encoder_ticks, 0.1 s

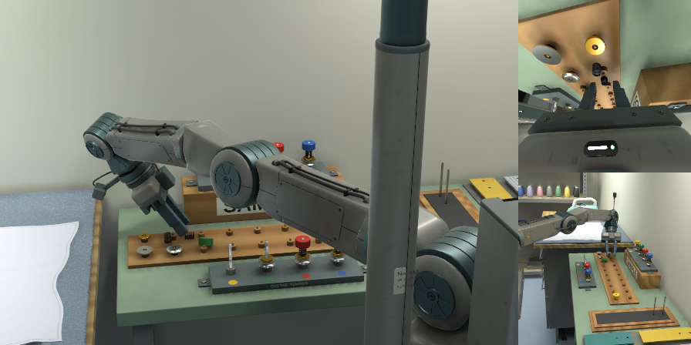R joints -33 78 8 22 -31 105 -45, 638 292 40, -11 -55 -83, 98 -18 -1, 31. Torso joints 508. Base. Camera -845 465 791, 90 -20 -40, -22 -97 -2
1671,2938,2137,2297,1694,3245,1540,31,508,0,0,2048

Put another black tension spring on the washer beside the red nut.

1683,2904,2141,2388,1700,3192,1571,31,508,0,0,2048
